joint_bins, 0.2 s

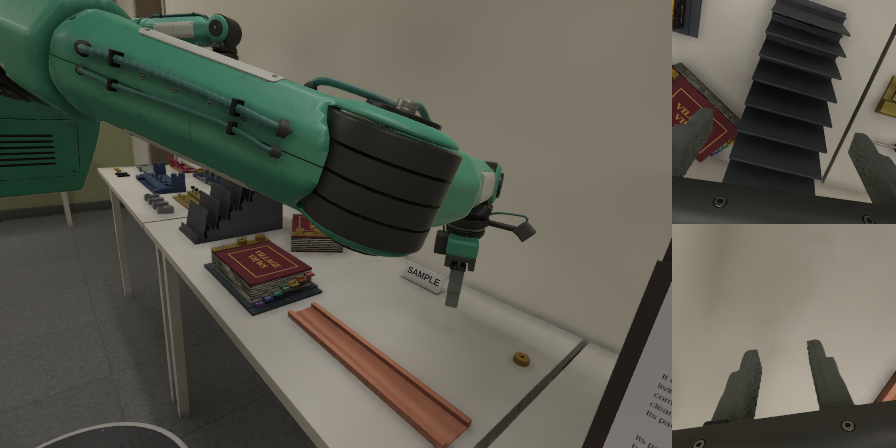R joints 52 66 -61 84 -104 83 81, 581 -530 85, -1 0 -100, -91 -42 0, 38. L joints 112 44 -99 108 106 -92 62, 543 197 363, 0 0 -100, 0 100 0, 110. Torso joints 689. Base. Camera 7 -773 395, 69 66 -31, 70 -71 6

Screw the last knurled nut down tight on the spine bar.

130 128 131 103 132 125 104 87 128 128 128 128 128 128 128 255 128 128 128 128
